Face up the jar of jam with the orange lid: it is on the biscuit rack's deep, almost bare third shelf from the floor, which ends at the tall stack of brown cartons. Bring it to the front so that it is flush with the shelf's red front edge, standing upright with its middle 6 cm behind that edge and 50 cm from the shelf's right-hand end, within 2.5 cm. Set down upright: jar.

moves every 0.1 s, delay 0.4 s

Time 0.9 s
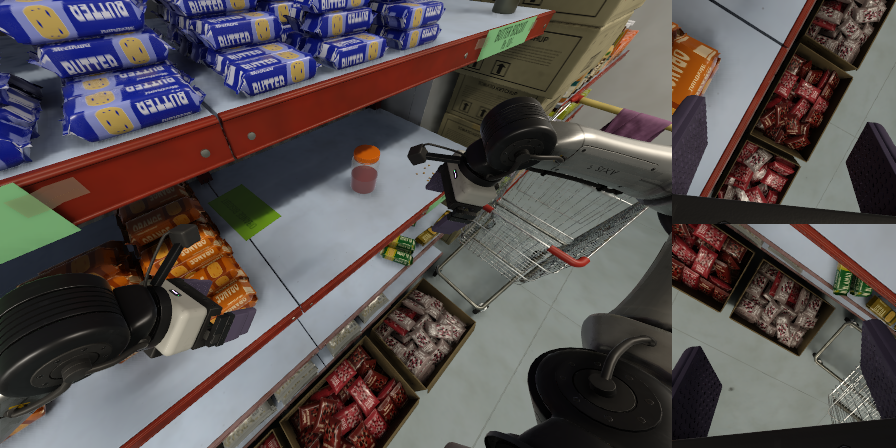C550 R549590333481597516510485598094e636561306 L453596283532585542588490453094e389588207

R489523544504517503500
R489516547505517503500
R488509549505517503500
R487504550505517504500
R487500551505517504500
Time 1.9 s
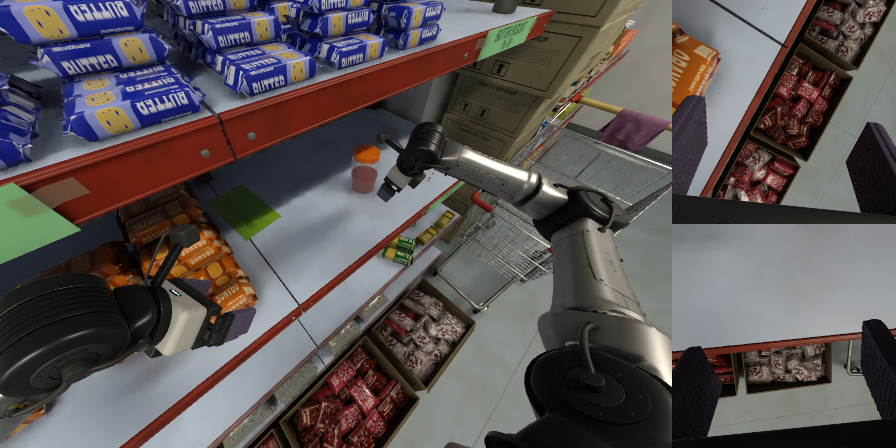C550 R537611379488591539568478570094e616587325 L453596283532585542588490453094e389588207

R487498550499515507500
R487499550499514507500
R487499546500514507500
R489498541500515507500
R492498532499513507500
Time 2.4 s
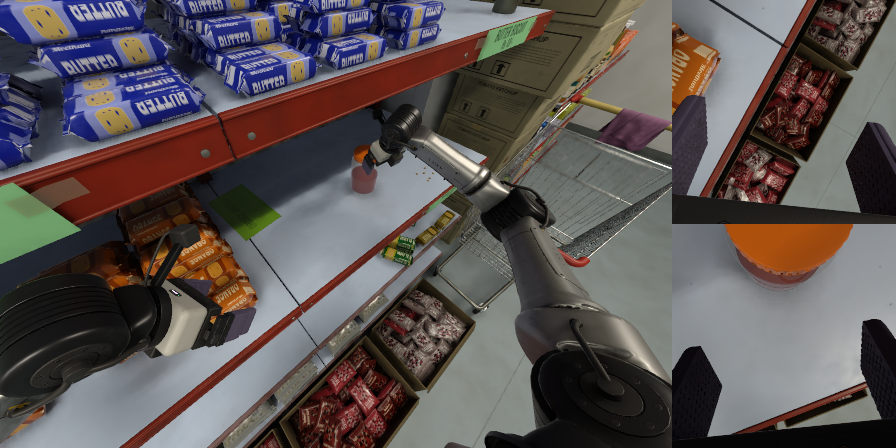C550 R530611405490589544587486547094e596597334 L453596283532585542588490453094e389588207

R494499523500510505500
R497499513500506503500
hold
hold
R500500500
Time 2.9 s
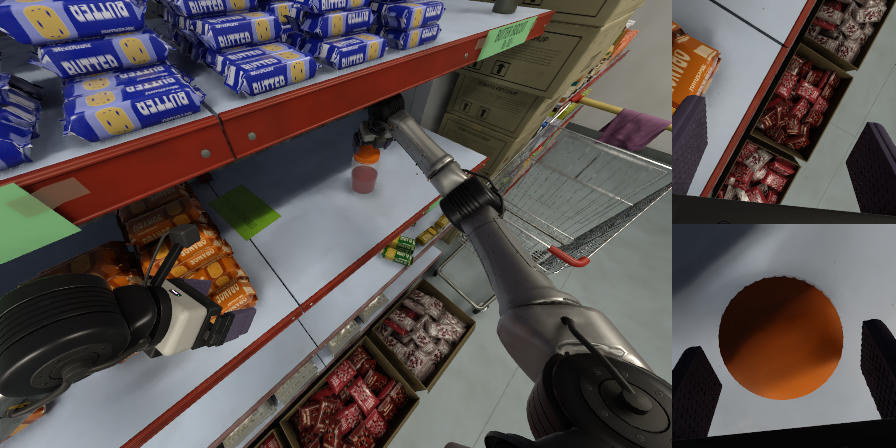C550 R524611426490589544597498525094e573594340 L453596283532585542588490453094e389588207

R498503501
R496506501
R497512501
R499517501
R500518500
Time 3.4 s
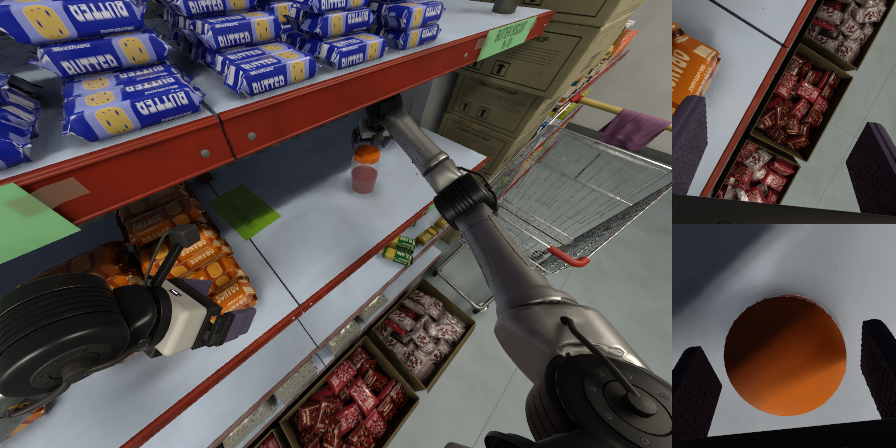C550 R523611429490589545598500521094e569593341 L453596283532585542588490453094e389588207

R500514500
R500507500
hold
R500500500
R500500500500500500460
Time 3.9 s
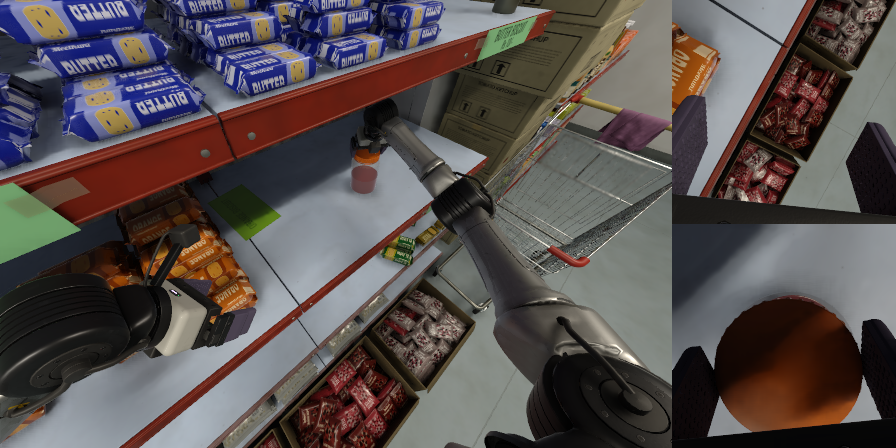C550 R522619429490589545598500521094e568595340 L453596283532585542588490453094e389588207

R500500500500500500460
R500500500500500500460
hold
R500500500500500500460
R500500500500500500490
R500499500500500500490
R500495500500500500490
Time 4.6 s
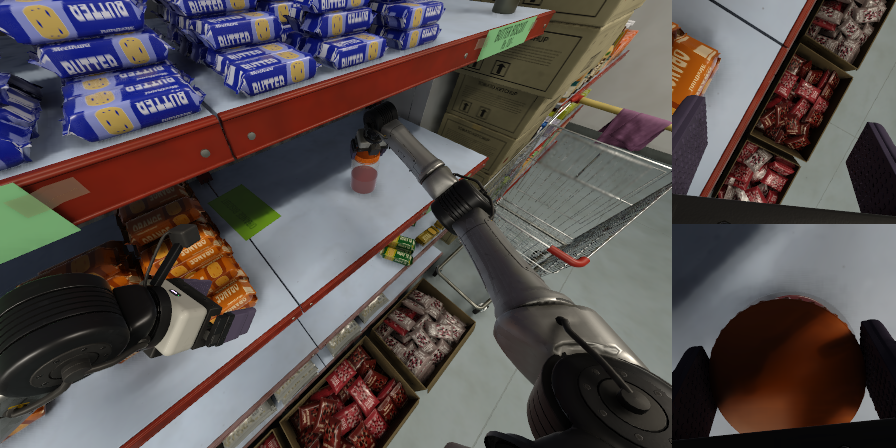C550 R523620429490589545598500521092e568596340 L453596283532585542588490453094e389588207

R500490500
R500483500
R500480501
R500484501
hold
R500497500
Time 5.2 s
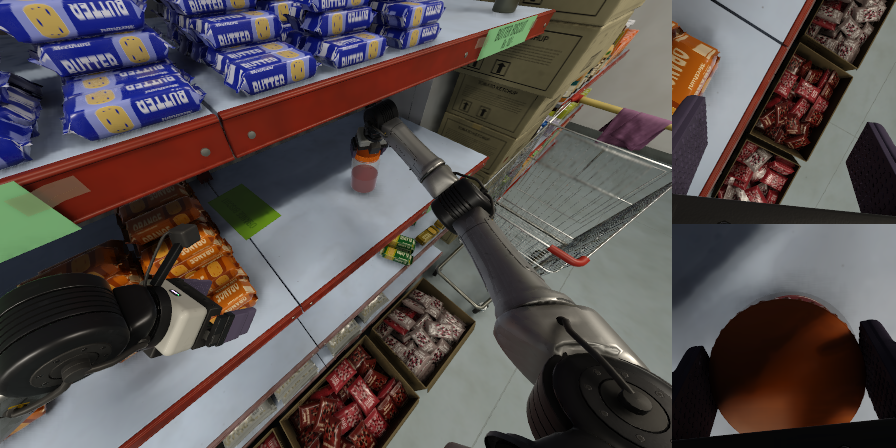C550 R523618429490589544598500521091e568596340 L453596283532585542588490453094e389588207

hold
hold
hold
R500497501
hold
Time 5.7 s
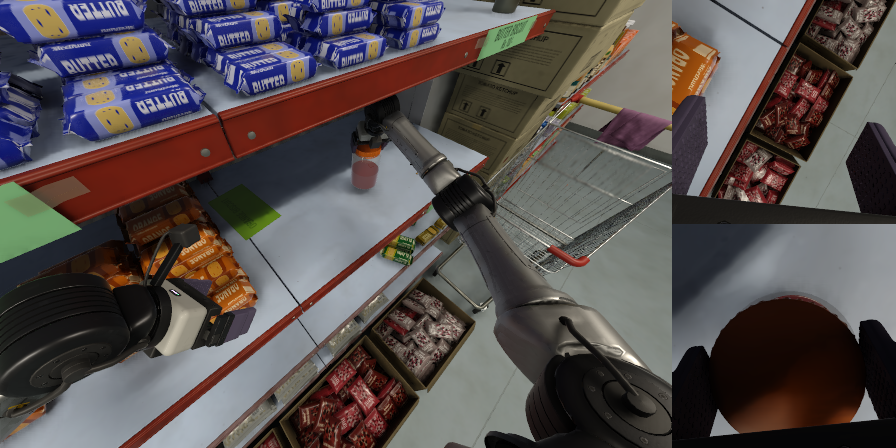C550 R523614429490589545598500521091e568593341 L453596283532585542588490453094e389588207

R500497501
R500497501
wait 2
R508497497500502500500
R516497494500504500500
R527498490500505500500
R534498487500506500500
R541498484500507500500
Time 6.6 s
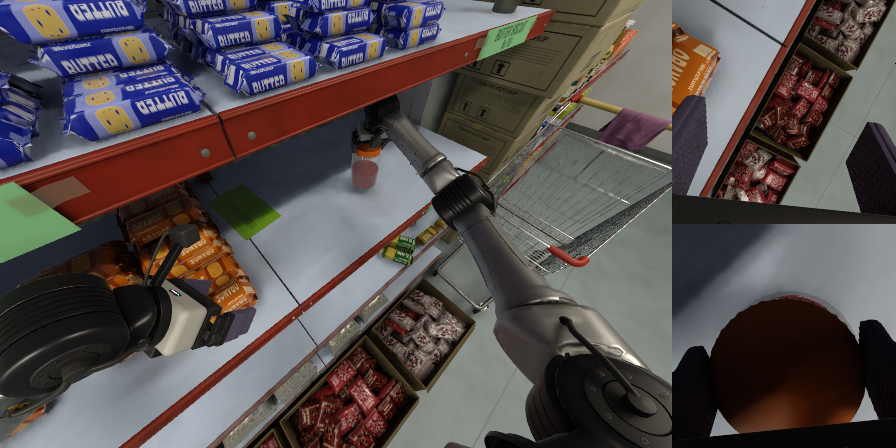C550 R523614429490589545598500521091e568593341 L453596283532585542588490453094e389588207

R543498482500507500500
R546499481500507500500
R546499482500506500500
R546498482500506500500
R544499483500507500500
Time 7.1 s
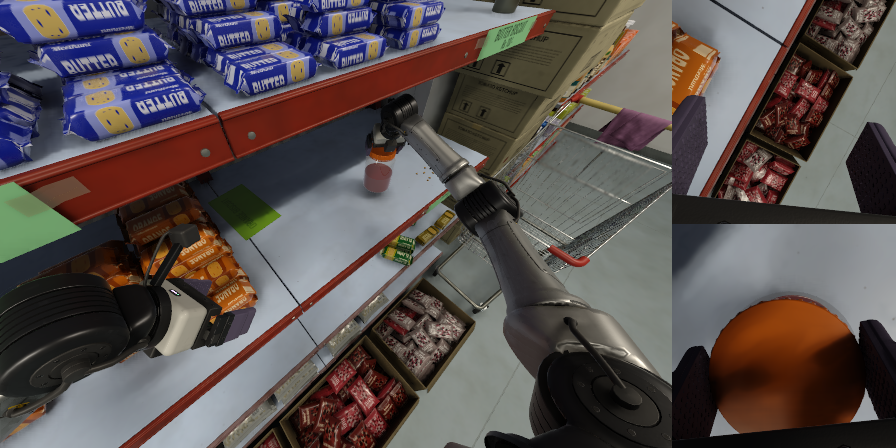C550 R537614423494589546599500511091e584596338 L453596283532585542588490453094e389588207

R536503486500506500500
R527507489500504499500
R514508494
R505508498
R500507501
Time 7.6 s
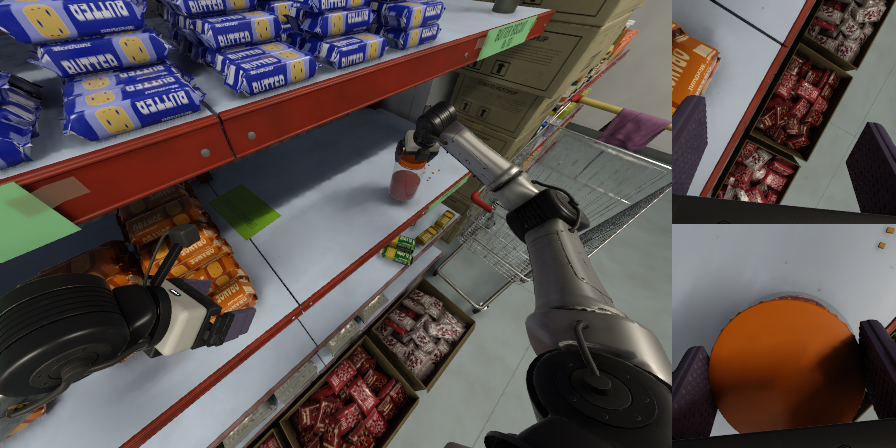C550 R562614413500589546600501499091e609592329 L453596283532585542588490453094e389588207

R500504501
R500501500
hold
hold
hold
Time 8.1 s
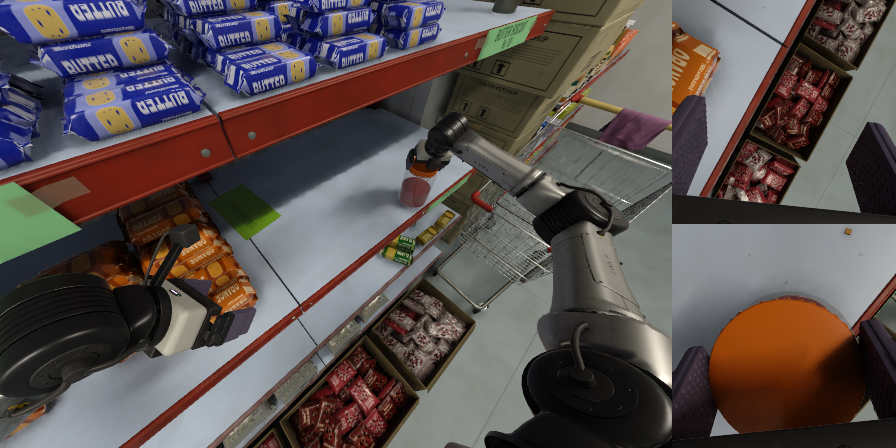C550 R569619410502589546600500495091e617589324 L453596283532585542588490453094e389588207

R501502501500500500510
hold
R500497500
R500490500
R500478498
R500467494
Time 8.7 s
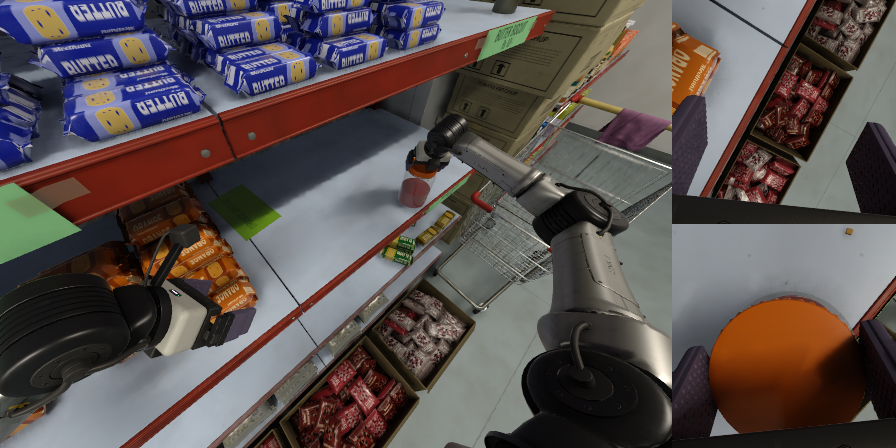C550 R569620411502589546600500496091e617589324 L453596283532585542588490453094e389588207

R499461484
R498461472
R498467468
R499476472
R499485482
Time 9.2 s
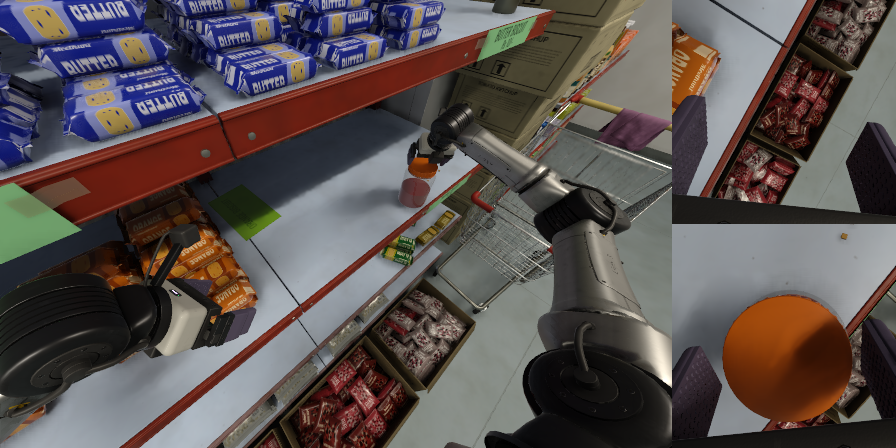C550 R569609409502589546600500496094e618586324 L453596283532585542588490453094e389588207

R499494492
R499499498
hold
hold
hold
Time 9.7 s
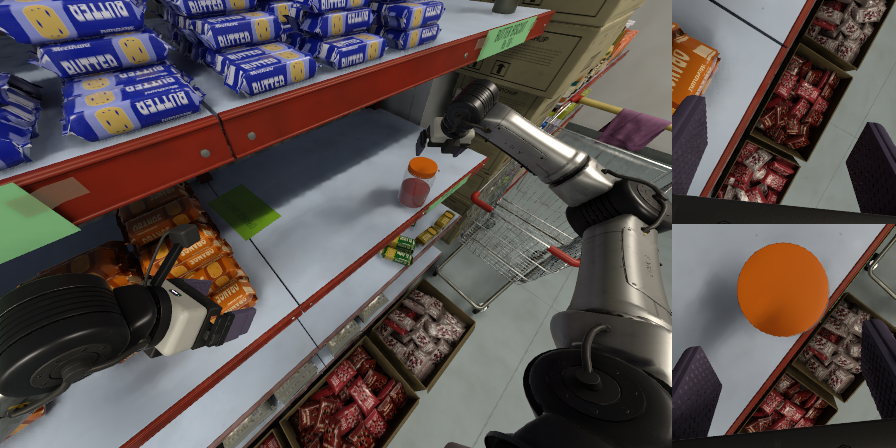C550 R569596396502588547600500495094e624578320 L453596283532585542588490453094e389588207

hold
R500501500
hold
R501500499
hold
R500500500
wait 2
